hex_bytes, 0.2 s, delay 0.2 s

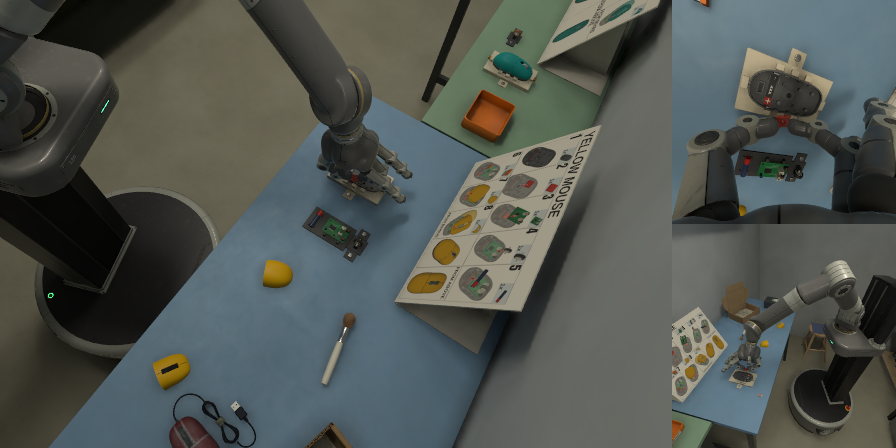R 116 813 503, 22 97 4, 94 -20 -26, 10, tips 0 -19 158, 30 109 169, 0 15 161, -30 106 171. Camera 861, 8 90 43, 100 -9 0

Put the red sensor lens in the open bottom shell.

8558058637DC80F8E9FFF800800800800800800800800800800800800
